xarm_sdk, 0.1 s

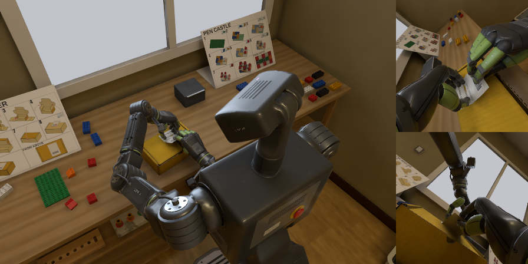R 502 -20 105, 91 10 -41, 40 12 91, 0, tips 15 44 123, 20 54 125, 2 53 125, -12 46 119, -27 52 109. L 562 -17 85, 1 0 -100, -13 99 -1, 35, tips 15 -21 124, 21 -71 125, 4 -72 125, -13 -73 122, -28 -75 109. Base. Camera -266 377 1082, 57 -37 -73, -55 -84 0
right.set_servo_cartesian([502.5, -20.0, 105.4, 114.4, 4.0, 98.4])
right.set_gripper_position(0)
right.move_thumb(15.0, 43.7, 123.0)
right.move_index(20.4, 54.3, 125.0)
right.move_middle(2.2, 53.3, 124.9)
right.move_ring(-11.5, 46.5, 118.7)
right.move_little(-27.1, 52.0, 109.3)
left.set_servo_cartesian([562.4, -17.2, 85.4, -179.7, 0.3, -172.7])
left.set_gripper_position(312)
left.move_thumb(15.2, -21.5, 124.2)
left.move_index(20.8, -71.4, 125.0)
left.move_middle(4.3, -72.1, 125.1)
left.move_ring(-12.6, -72.7, 121.7)
left.move_little(-27.6, -74.7, 109.3)
base.move(0.0, 0.0, 0.0)

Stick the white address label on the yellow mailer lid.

right.set_servo_cartesian([502.4, -19.5, 105.2, 114.4, 4.1, 98.5])
right.set_gripper_position(9)
right.move_thumb(15.0, 39.7, 123.0)
right.move_index(20.4, 58.2, 125.0)
right.move_middle(1.2, 57.3, 124.9)
right.move_ring(-11.5, 51.4, 118.7)
right.move_little(-27.1, 57.0, 109.3)
left.set_servo_cartesian([560.3, -16.4, 80.0, -180.3, 0.0, -172.9])
left.set_gripper_position(329)
left.move_thumb(15.3, -21.4, 124.2)
left.move_index(21.7, -75.3, 125.8)
left.move_ring(-12.6, -72.6, 121.7)
left.move_little(-27.6, -74.7, 109.2)
base.move(0.0, 0.1, 0.0)
